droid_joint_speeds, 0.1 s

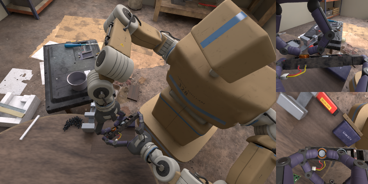R joints 149 10 -111 74 -73 42 -25, 530 -113 593, 0 21 -98, -100 -3 0, 16, tips 0 -16 131, 0 16 131. L joints 90 10 -47 89 -65 0 152, 492 -103 586, 1 -91 -40, -100 -1 0, 126, tips 0 88 137, 0 -85 138. Torso joints 13. Camera 624 52 1121, -45 -37 -82, -76 64 13

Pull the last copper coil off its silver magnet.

[-0.02, -0.05, -0.02, -0.06, 0.01, 0.01, -0.01, 1.00, 0.000, 0.000, 0.000, 0.000, 0.000, 0.000, 0.00, 0.00, 0.00, 0.00, 0.00, 0.00, 0.00, 0.00, 0.000, 0.000, 0.000, 0.000, 0.000, 0.000, 0.000]
